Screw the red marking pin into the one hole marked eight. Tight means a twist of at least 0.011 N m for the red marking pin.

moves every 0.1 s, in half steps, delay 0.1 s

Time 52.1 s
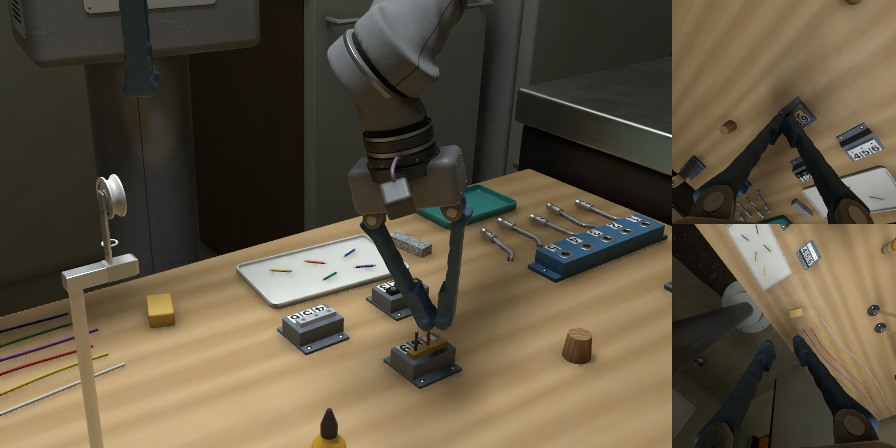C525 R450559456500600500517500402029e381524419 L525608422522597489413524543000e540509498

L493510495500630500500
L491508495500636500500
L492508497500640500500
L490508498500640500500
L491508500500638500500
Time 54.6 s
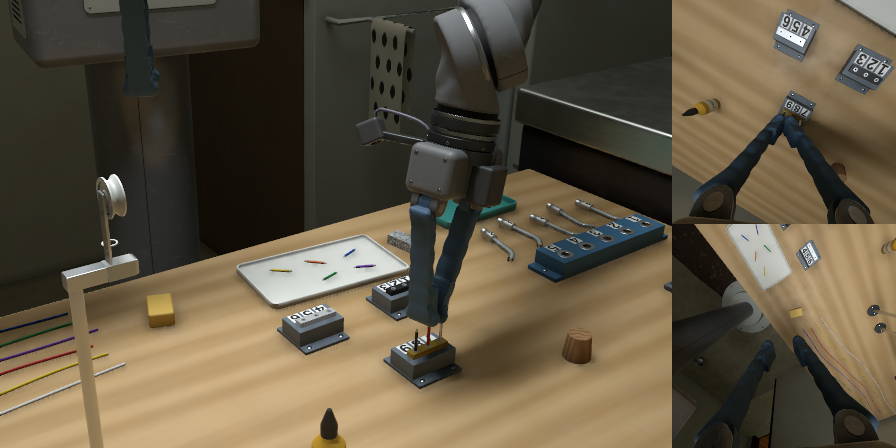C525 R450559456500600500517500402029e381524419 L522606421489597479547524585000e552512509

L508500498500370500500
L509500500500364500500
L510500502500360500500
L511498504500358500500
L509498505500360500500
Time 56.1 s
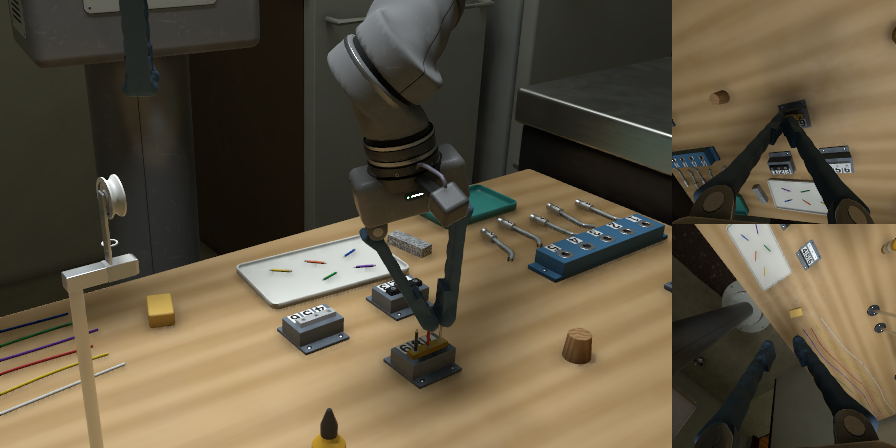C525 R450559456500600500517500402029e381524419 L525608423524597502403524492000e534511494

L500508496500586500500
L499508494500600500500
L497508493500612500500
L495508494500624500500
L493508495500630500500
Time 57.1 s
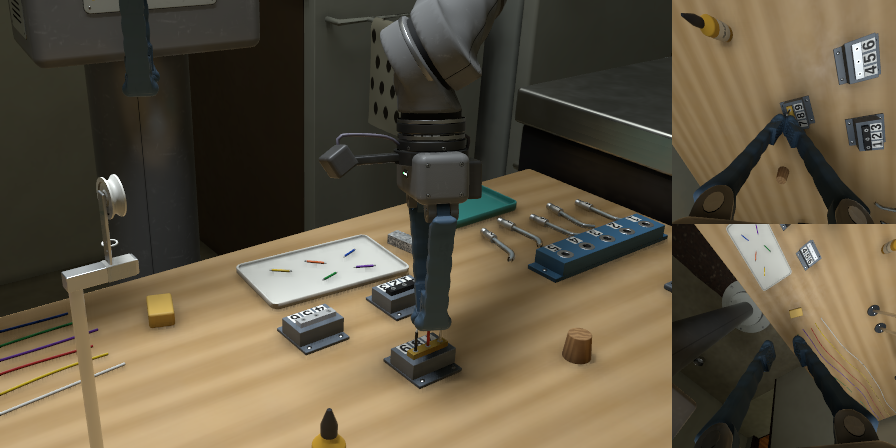C525 R450559456500600500517500402029e381524419 L523608420499597476506524597000e550510507

L491508504499626503500
L493508503499618503500
L494508505499608503500
L494508505500594500500
L494508505500580500500
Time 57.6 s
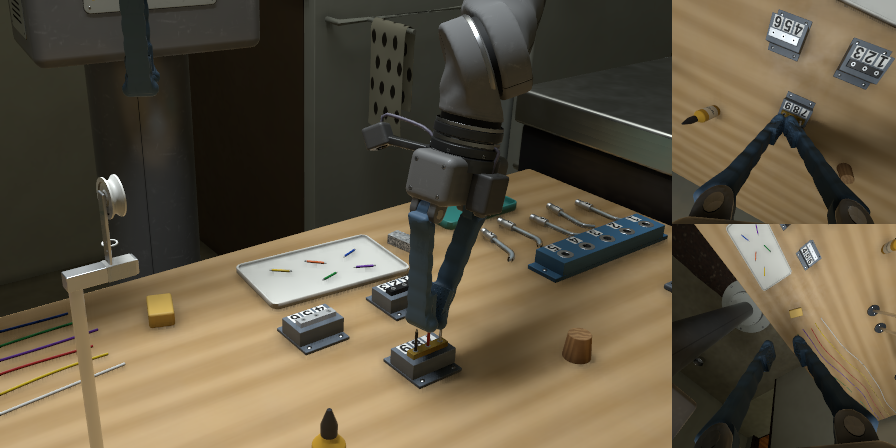C525 R450559456500600500517500402029e381524419 L522608421481597485575524561000e551516508

L495508504500556500500
hold
hold
hold
hold
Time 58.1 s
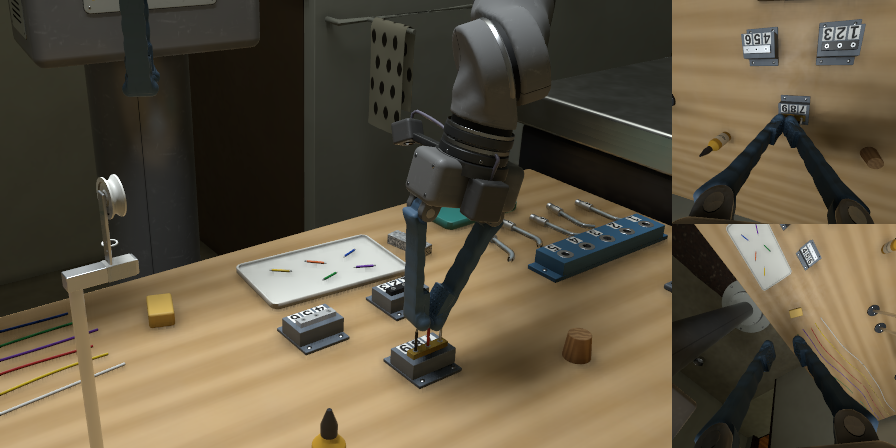C525 R450559456500600500517500402029e381524419 L521608422478597490588524542000e550517506

L500500500
L500494500500496500500
L501490497500470500500
L503490496500438500500
L505492496500410500500e513472518
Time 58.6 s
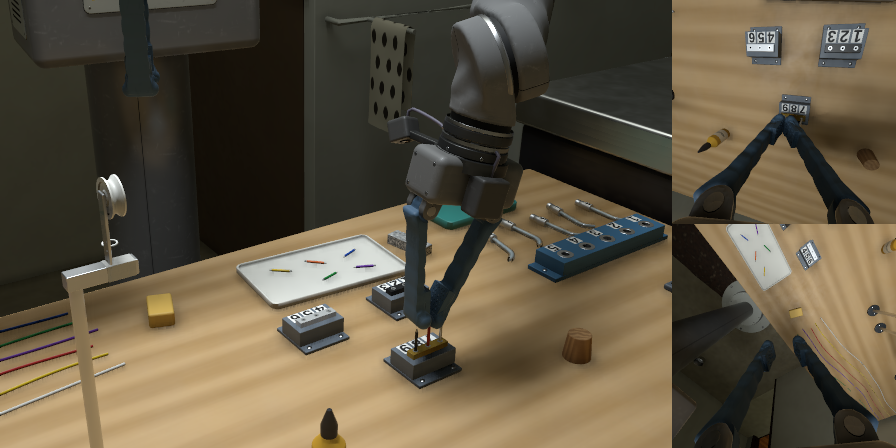C525 R450559456500600500517500402029e381524419 L521607421480597487580524554000e551516507

L506496495498394501500e509466514
L506498495498384501500e501464506
L507500497500376500500e493470499
L508500498500370500500e489488492
L509500500500364500500e482492482
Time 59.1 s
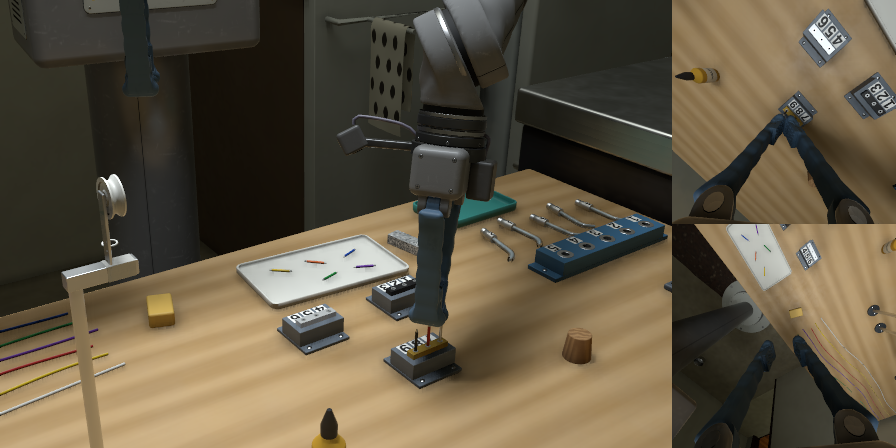C525 R450559456500600500517500402029e381524419 L523607421497597477513524596000e551510508

L510500502500360500500e473494473
L510500502499358498500
L509498505499360498500
L507498505499364498500
L506500508499370498500
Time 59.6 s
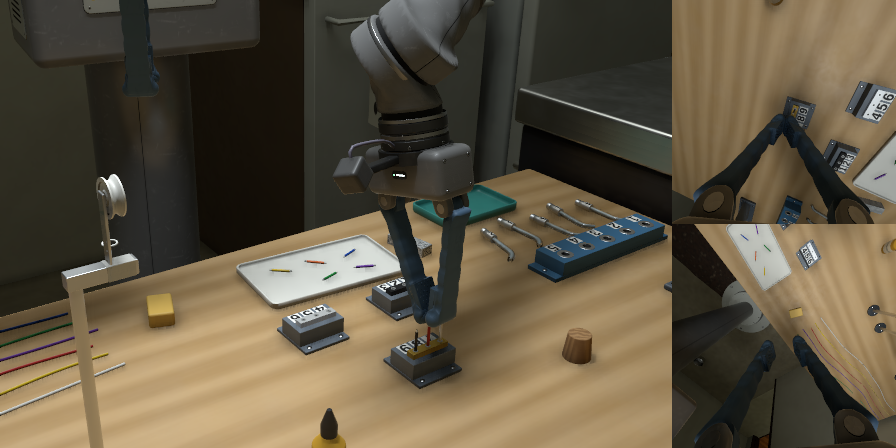C525 R450559456500600500517500402029e381524419 L525606421517597483431524568000e545509503

L503502510500378500500
L500504509500386500500
L499506507500398500500
L500510504501430497500
L499516503
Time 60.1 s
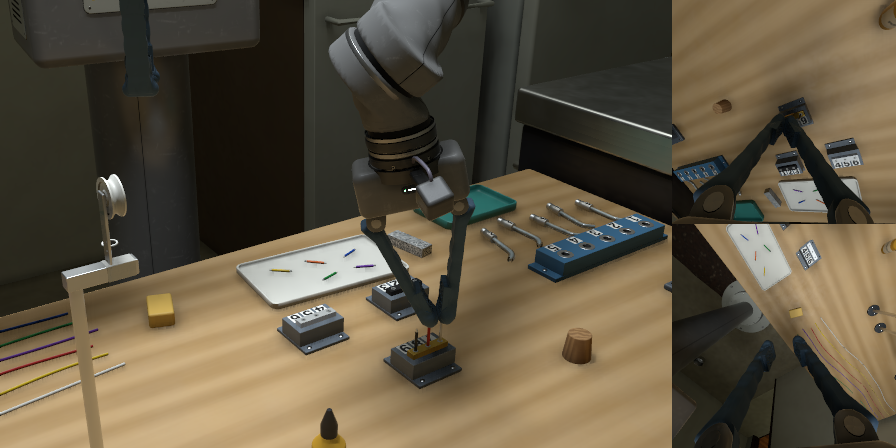C525 R450559456500600500517500402029e381524419 L525607423523597502403524492000e537512495

L500514500499508498500
L499510498500542500500
L501510497500570500500
L500508496500586500500
L499508494500602500500
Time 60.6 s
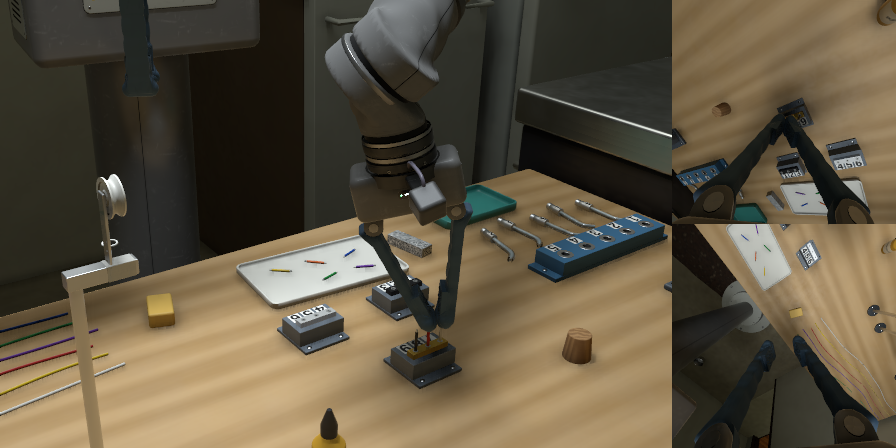C525 R450559456500600500517500402029e381524419 L525608422524597498403524508000e536512495

L497508493501612502500
L495508494500622500500
L495508494500630500500
L491508495500636500500
L492508497500640500500
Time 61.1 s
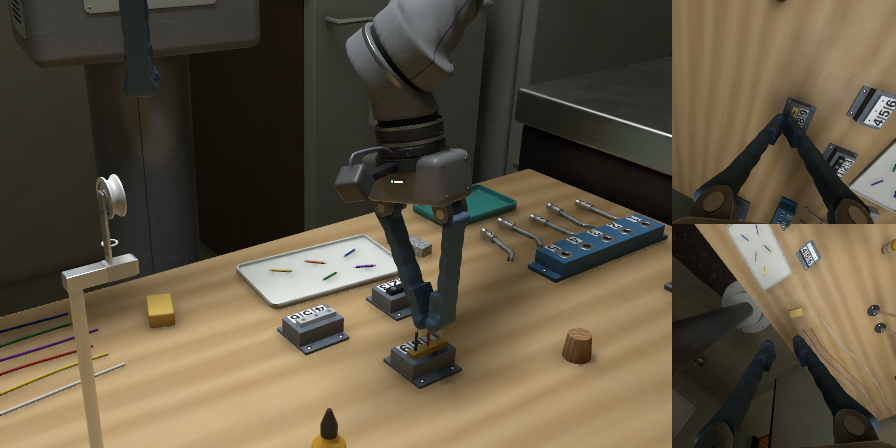C525 R450559456500600500517500402029e381524419 L524608421513597479450524583000e547510504

L490508498500640500500
L491508500500638500500
L492508502500632500500
L491508504501628502500
L491508504499618503500
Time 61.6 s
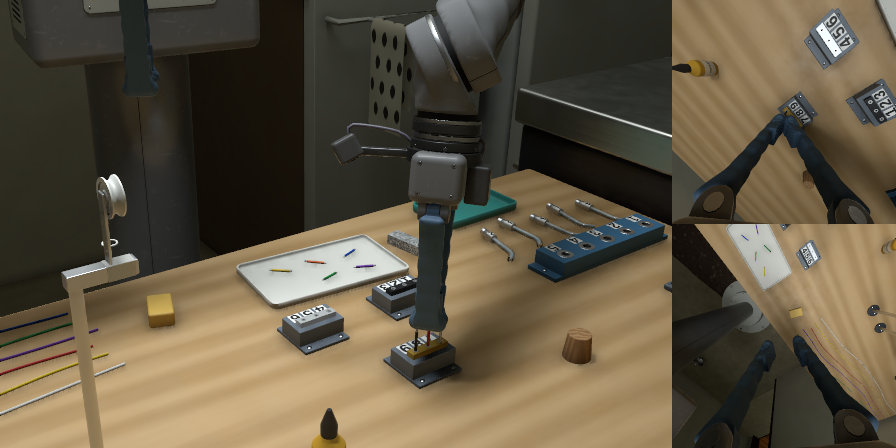C525 R450559456500600500517500402029e381524419 L523608421491597478541523588000e552514509

L494508505499608503500
L494508505498594501500
L495508504500580500500
L495508504500554500500
L499508503500530500500
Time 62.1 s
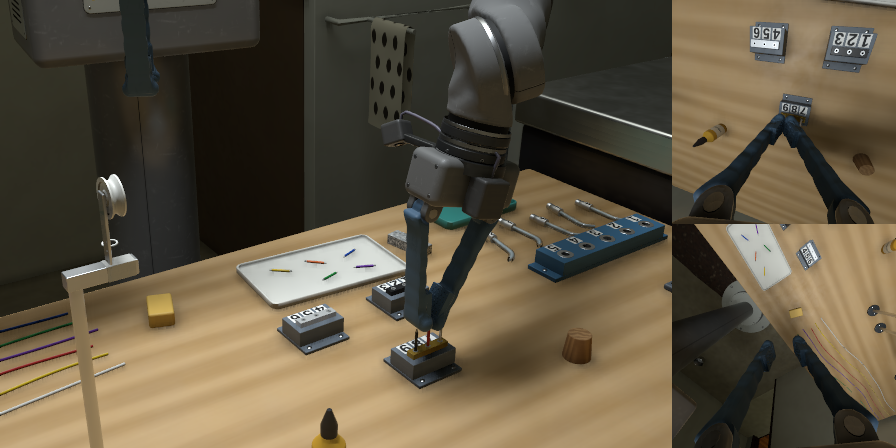C525 R450559456500600500517500402029e381524419 L521608422479597488584524548000e551518507

hold
hold
hold
hold
L498500501
L500494500500496500500
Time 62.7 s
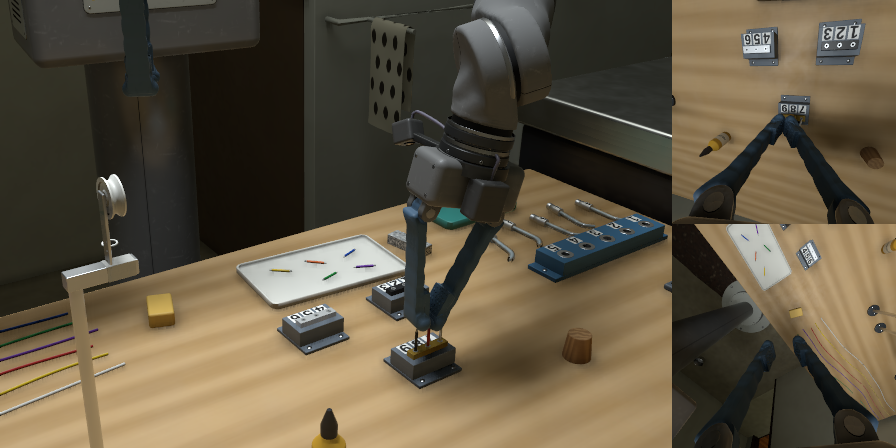C525 R450559456500600500517500402029e381524419 L521608422478597490588524542000e550518506

L501490497500470500500
L503490496500438500500
L505494496500410500500
L506498495500394500500
L506498495498384501500
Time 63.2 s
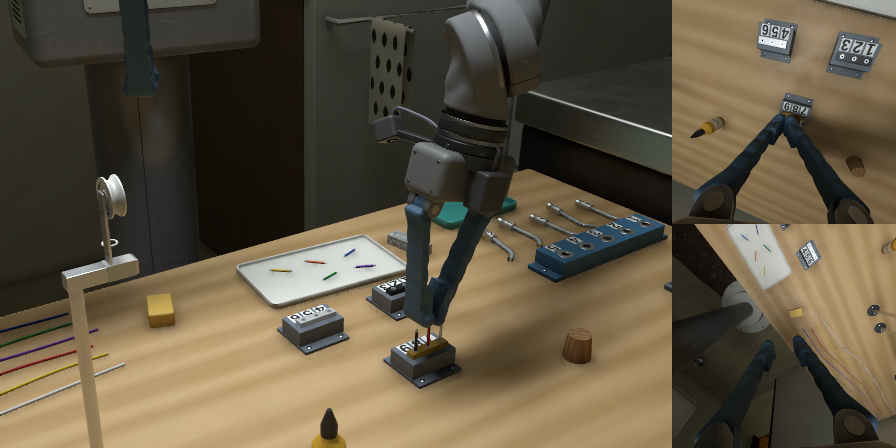C525 R450559456500600500517500402029e381524419 L522607421484597483567524571000e552515509

L507498497498376501500e492466497
L508500498500370500500e482466486
L509498500500364500500
L509500500500360500500
L511500504499358498500
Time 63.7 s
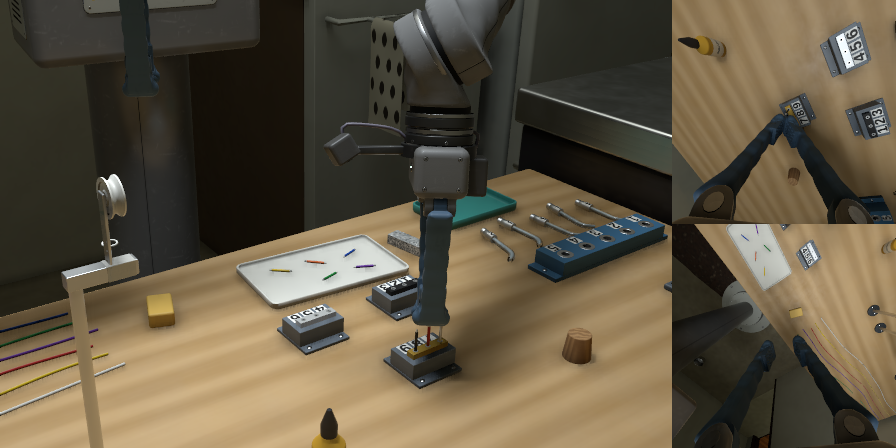C525 R450559456500600500517500402029e381524419 L524607421504597477483524596000e549509506

L509500505499360498500
L507498505499364498500
L506498508499370498500
L504500509500378500500
L500504509500388500500
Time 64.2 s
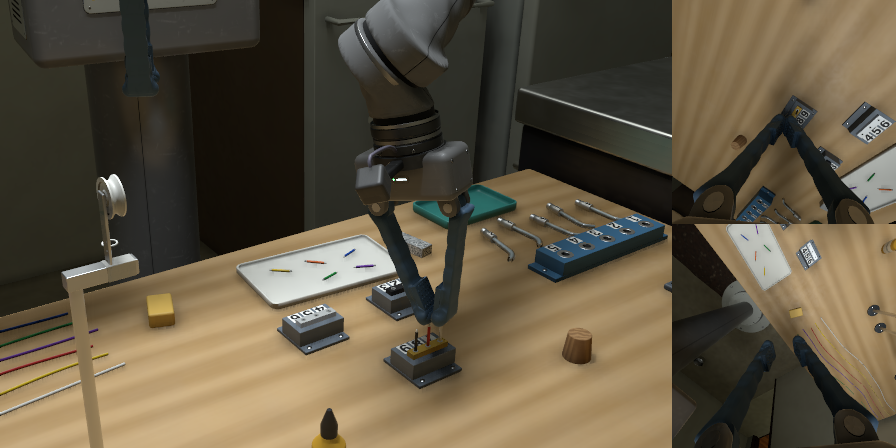C525 R450559456500600500517500402029e381524419 L525606422522597491410524537000e539509498

L499508507500398500500
L498512505499430498500
L499514503
L500514500502508499500
L501510497500540500500
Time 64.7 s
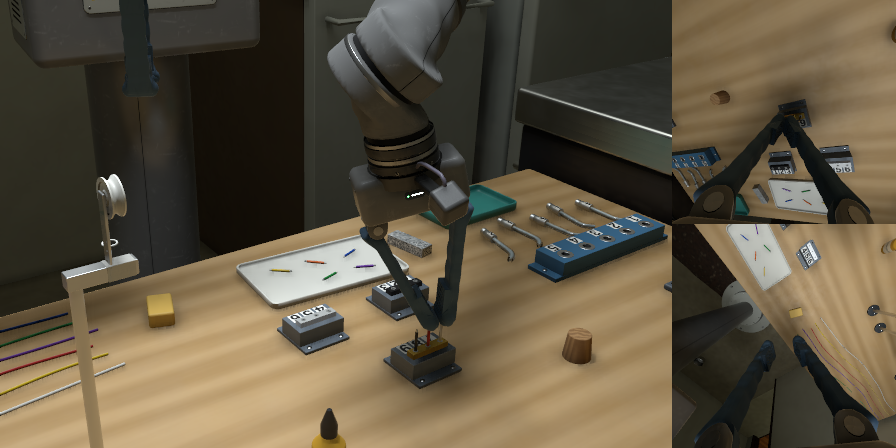C525 R450559456500600500517500402029e381524419 L525608423524597504404524484000e534512494

L500510496500568500500
L500508496500586500500
L500508496502602499500
L497508495502614499500
L497508495500624500500
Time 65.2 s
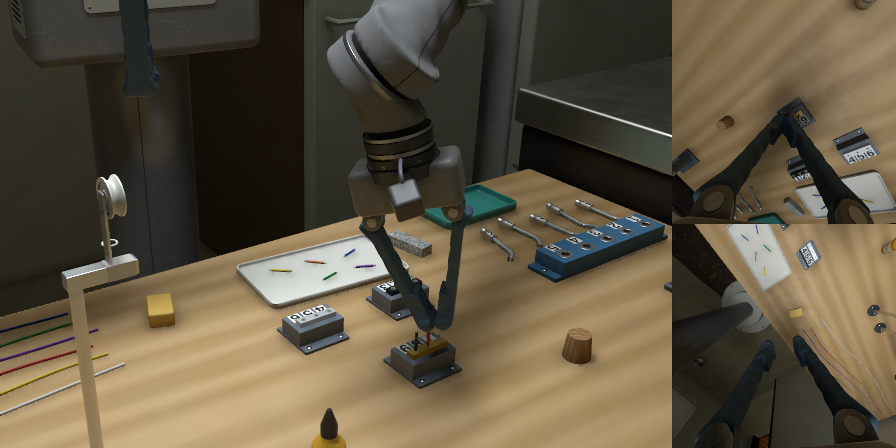C525 R450559456500600500517500402029e381524419 L525608422523597491410524536000e540510498

L493508495501630502500
L491508495501636502500
L491508495500638500500
L490508498500640500500
L491508500498638501500
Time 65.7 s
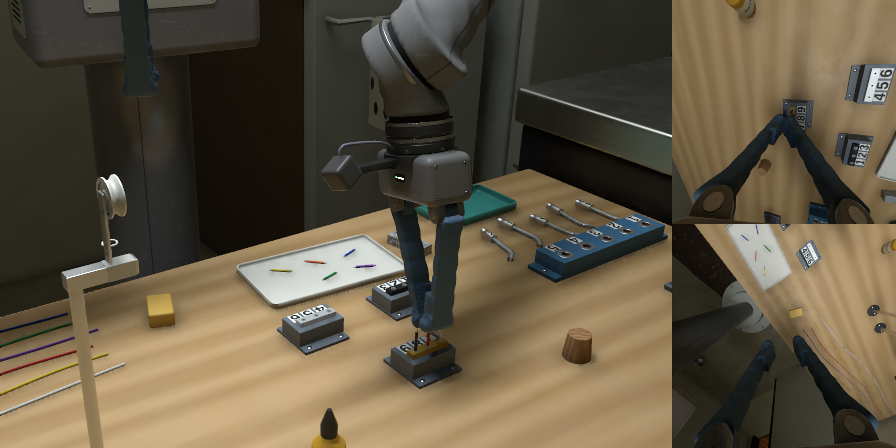C525 R450559456500600500517500402029e381524419 L524608421506597477477524594000e549510506

L492508502499632503500
L491508504499626503500
L491508504500618500500
L494508505500608500500
L494508505500594500500
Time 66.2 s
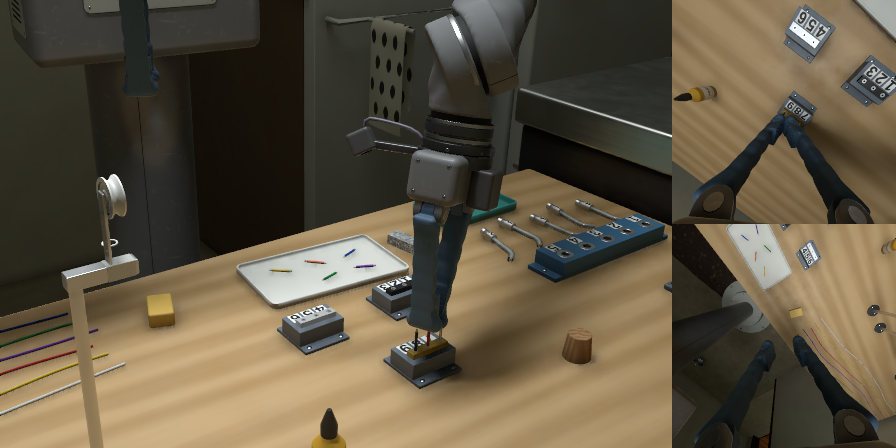C525 R450559456500600500517500402029e381524419 L522608421485597481561524575000e552516508

L495508504499580503500
L495508504499556503500
hold
L498508501500512500500
hold
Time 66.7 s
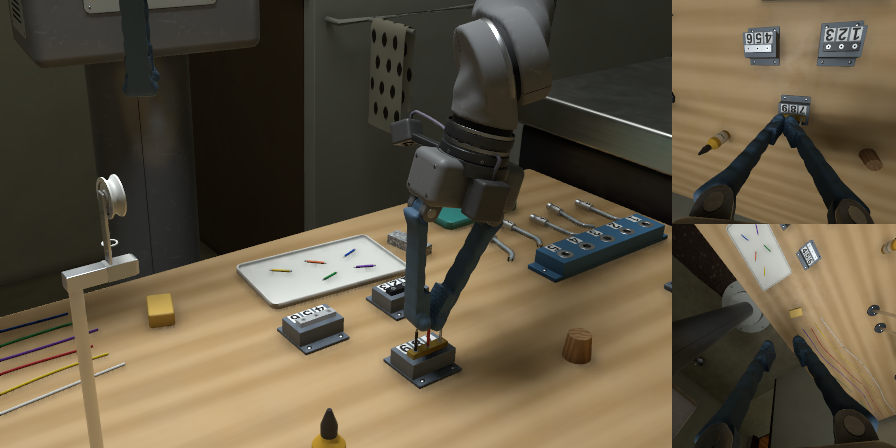C525 R450559456500600500517500402029e381524419 L521608422478597489587525543000e550518506

hold
hold
L500500500
L500494500500496500500
L502490499500470500500
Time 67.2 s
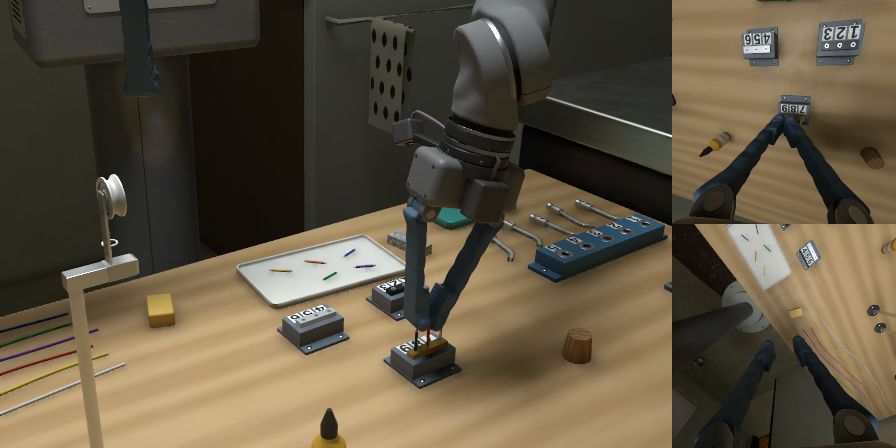C525 R450559456500600500517500402029e381524419 L521608422478597490588524542000e550518506

L503490496500438500500
L505494496499410498500
L506496495500394500500
L506498495498384501500e501466506
L507498497498376501500e492464497
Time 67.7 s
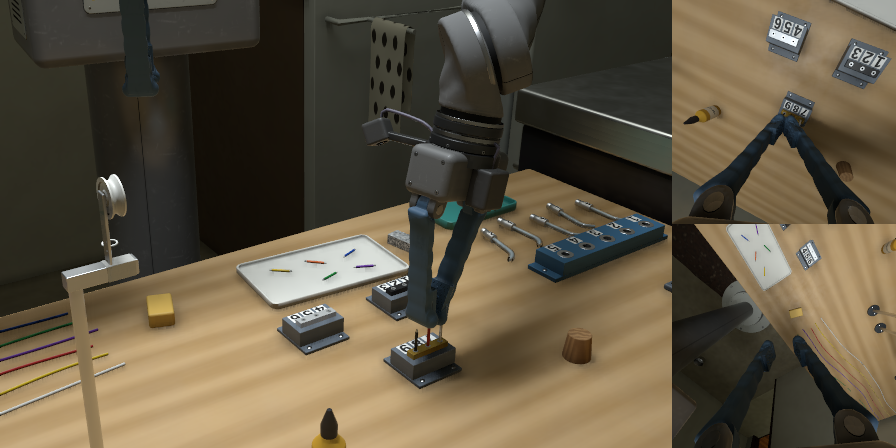C525 R450559456500600500517500402029e381524419 L522607421487597480554524581000e552513509

L508500498500370500500
L509500500500364500500
L510500502500360500500
L508500503499358498500
L509498505499360498500
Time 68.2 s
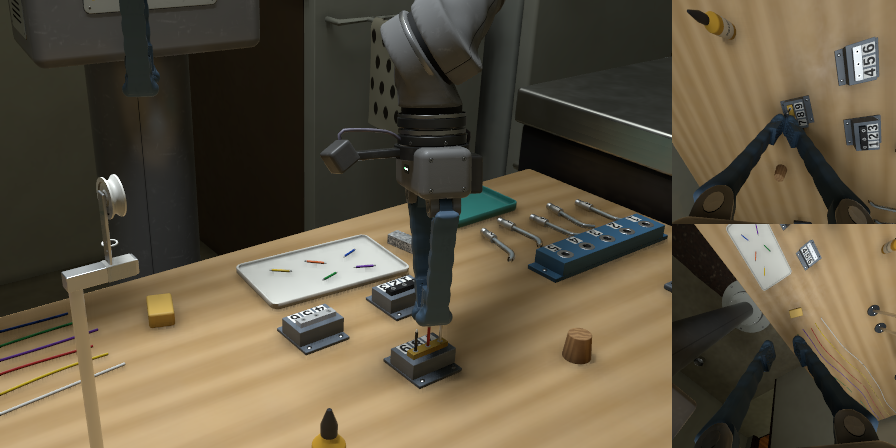C525 R450559456500600500517500402029e381524419 L524607421509597478464523590000e547508504

L507498505499364498500
L506500508500370500500
L504500509500378500500
L502504508499386498500
L499506507499398498500
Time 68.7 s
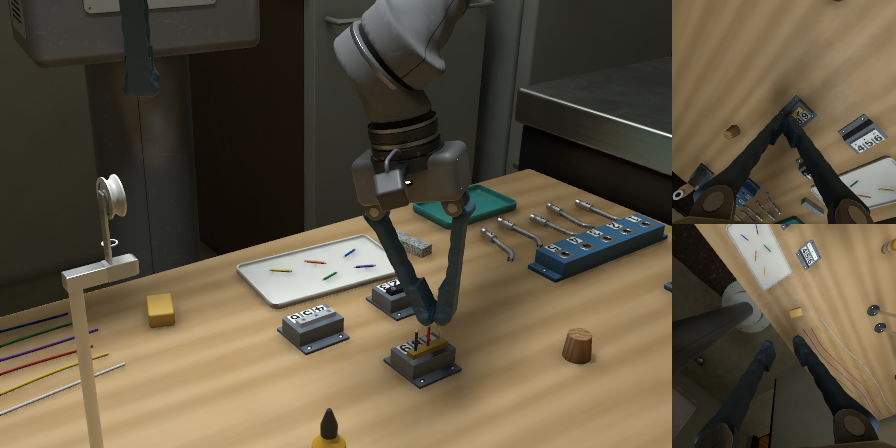C525 R450559456500600500517500402029e381524419 L526607422523597495405524521000e537509496

L498512505500430500500
L499516503500466500500
L500512500500508500500
L499510498502540499500
L500510496502568499500
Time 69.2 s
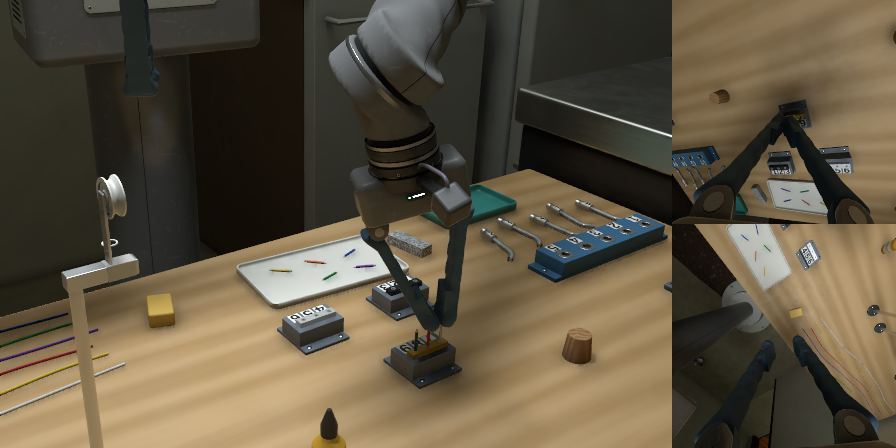C525 R450559456500600500517500402029e381524419 L525608423524597503404524488000e535511494

L499508494500586500500
L499508494500602500500
L497508495500614500500
L496508495500624500500
L493508495500630500500
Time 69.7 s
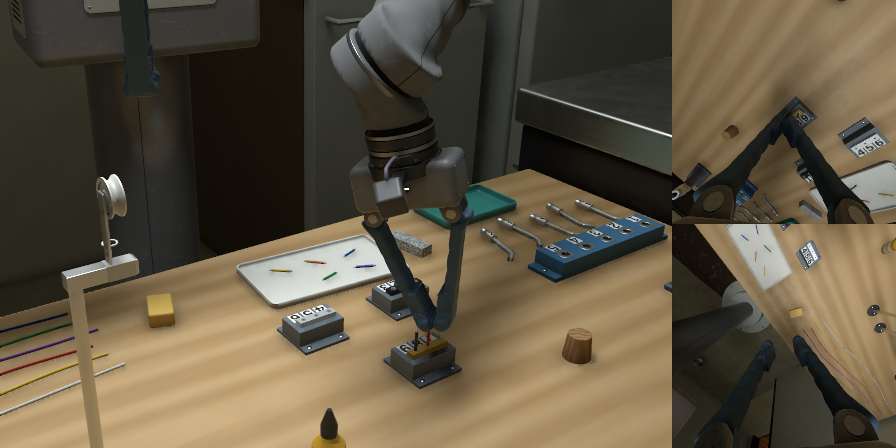C525 R450559456500600500517500402029e381524419 L525608421521597487417524551000e542509500

L491508495500636500500
L489508496500638500500
L490508498501640502500
L491508500501638502500
L492508502501632502500
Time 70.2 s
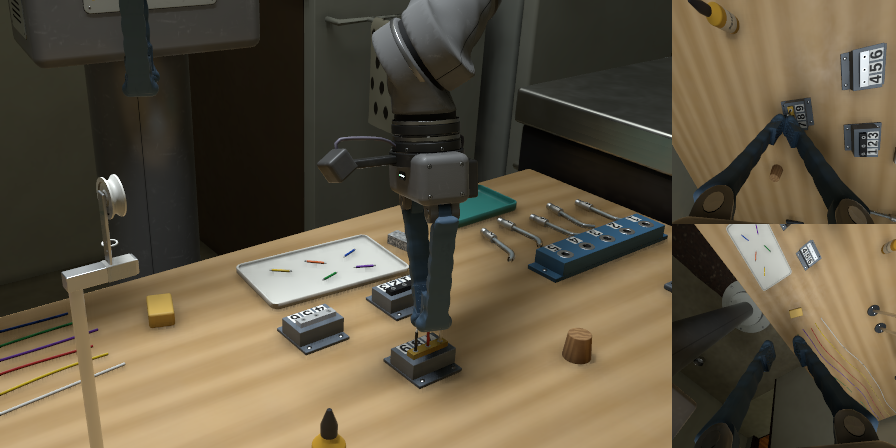C525 R450559456500600500517500402029e381524419 L523608420501597476496524597000e550511507

L491508504498626501500
L494508505498618501500
L494508505498608501500
L494508505501594502500
L494508505501580502500
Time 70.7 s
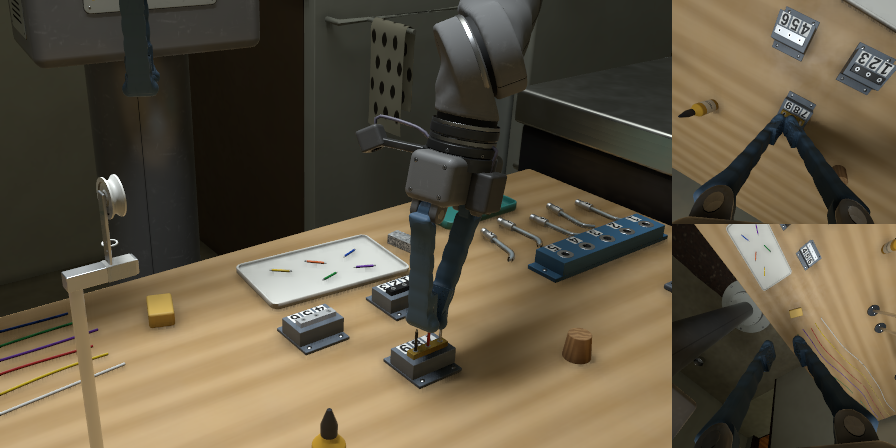C525 R450559456500600500517500402029e381524419 L522608421484597482567524571000e552515508

L498508505500556500500
L499508503
hold
hold
hold
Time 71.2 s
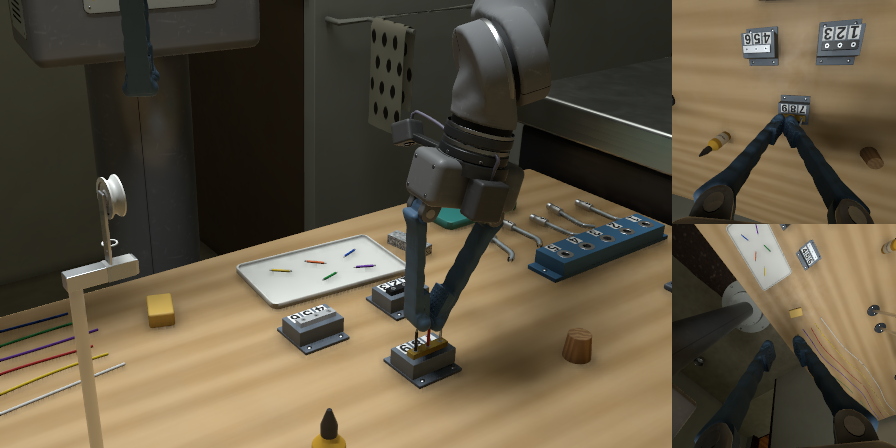C525 R450559456500600500517500402029e381524419 L521608422478597490588524542000e550518506

L499500503
L500494500500496500500
L502490499500470500500
L503490496500438500500
L505494496500410500500
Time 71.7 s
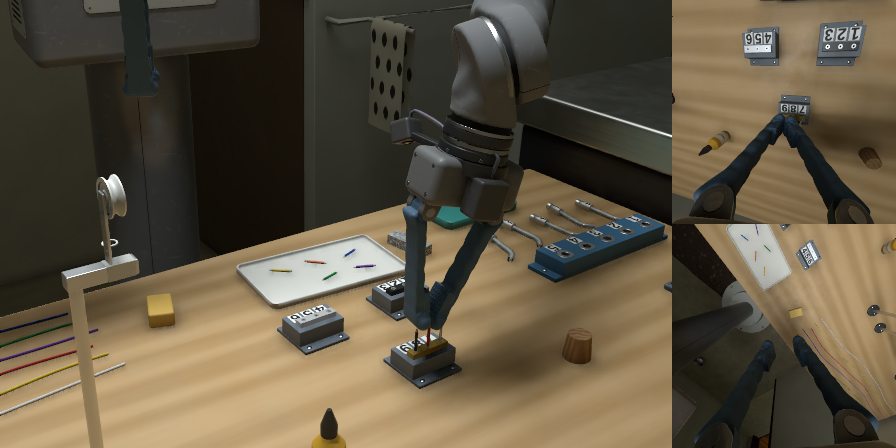C525 R450559456500600500517500402029e381524419 L521607422479597489586524546000e550517506

L506496495498394501500e509468514
L506498495498384501500e501464506
L507498497498378501500
L508500498500372500500
L509500500500368500500
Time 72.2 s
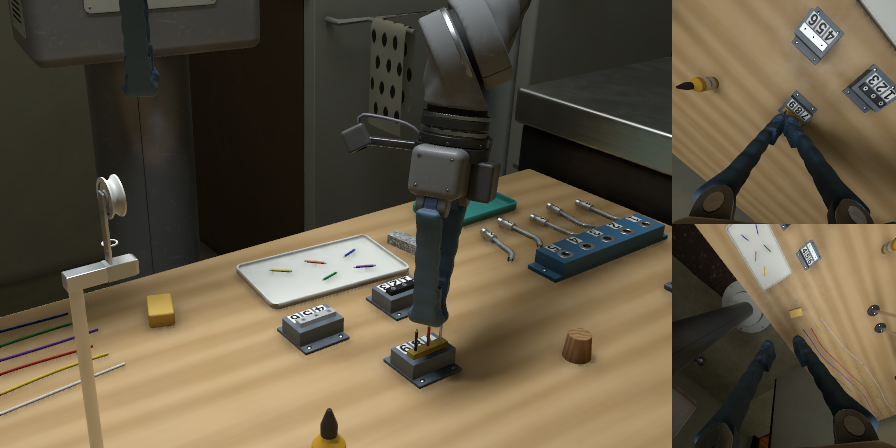C525 R450559456500600500517500402029e381524419 L523607421495597477522524594000e551509508

L509500500500364500500
L510498502500360500500
L509498505499360498500
L508500507499364498500
L506500508499370498500
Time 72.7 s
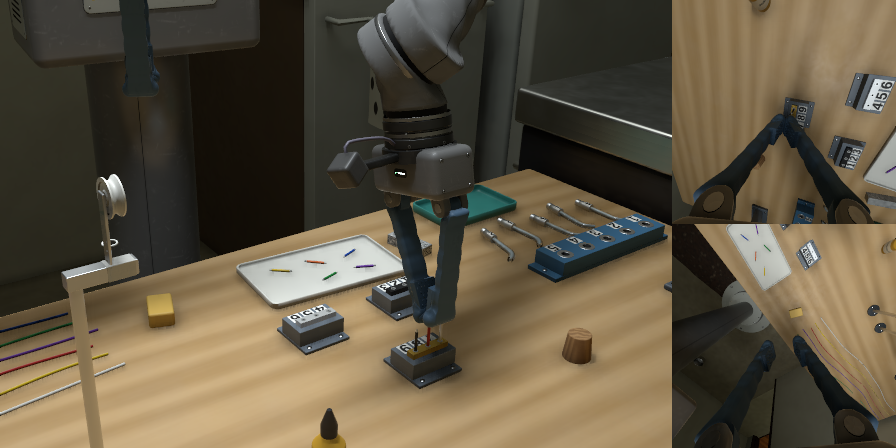C525 R450559456500600500517500402029e381524419 L525606421515597482439524576000e544506502

L503500507500376500500
L502504508500386500500
L499506507500396500500
L498512505499426498500
L499516503
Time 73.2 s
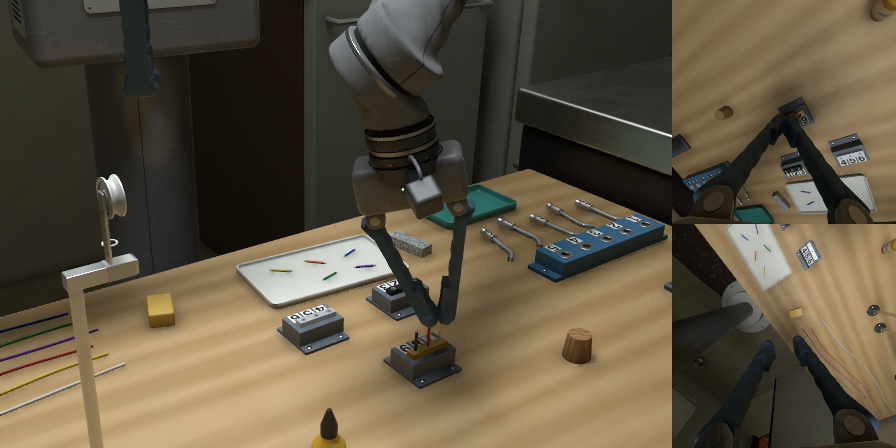C525 R450559456500600500517500402029e381524419 L526607423524597501403524494000e534510494

L498514501502504499500
L502510499502538499500
L501510497500568500500
L502508495500586500500
L499508494500600500500
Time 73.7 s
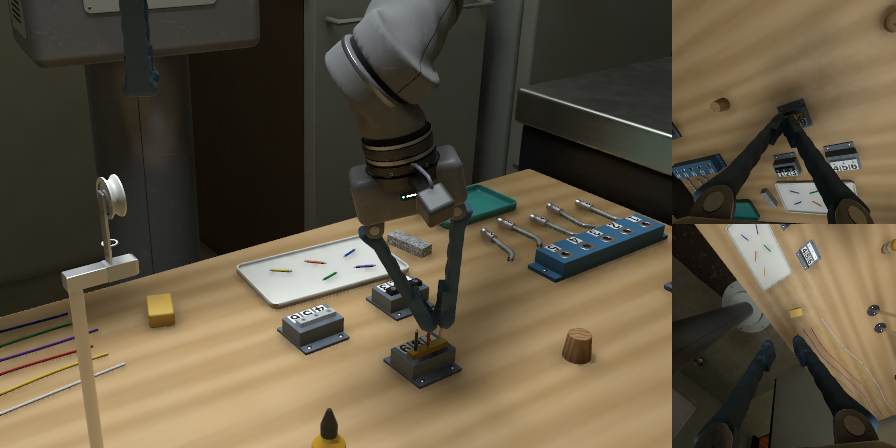C525 R450559456500600500517500402029e381524419 L525608422524597498403524507000e536509495

L499510494500610500500
L496510495500622500500
L496510495500630500500
L493510495500636500500
L492510497500638500500
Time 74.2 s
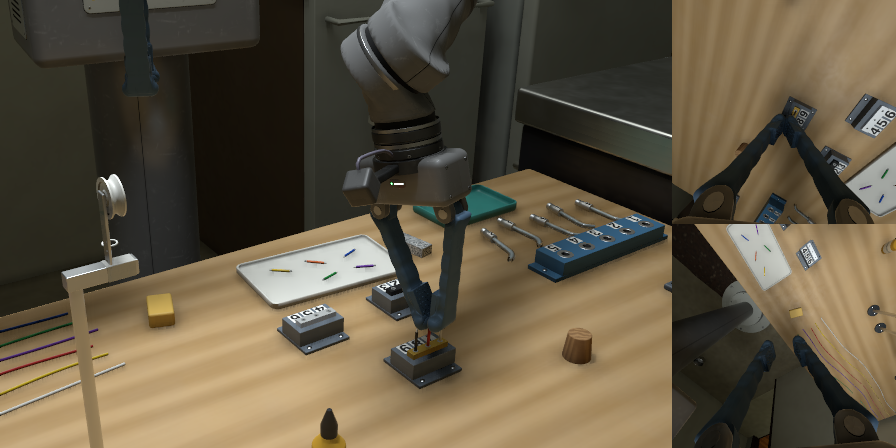C525 R450559456500600500517500402029e381524419 L524608421515597481440524576000e545508503

L491510500500640500500
L491510500500638500500
L492510502501634502500
L492510502501628502500
L493510503500618500500
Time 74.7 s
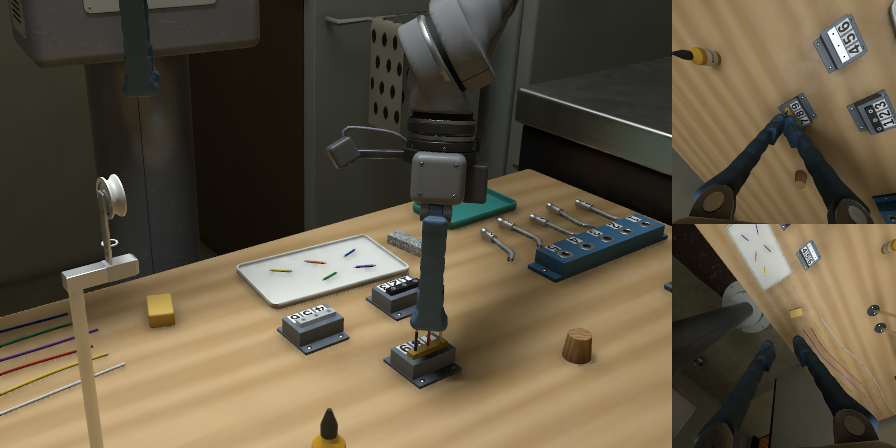C525 R450559456500600500517500402029e381524419 L523608421493597478531524592000e551512508

L494510505498608501500
L495508507498596501500
L496508506499584503500
L497508504500558500500
L499508503500532500500
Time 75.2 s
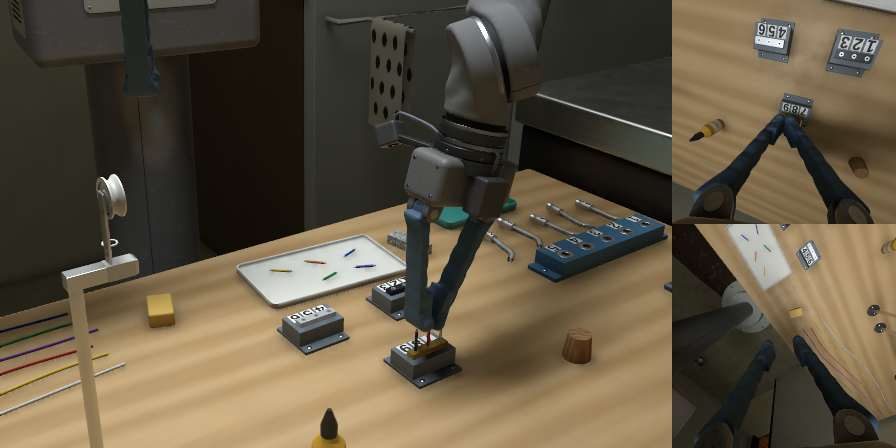C525 R450559456500600500517500402029e381524419 L521608422479597488584524549000e550517506

hold
hold
hold
L500500500
L500494500500498500500
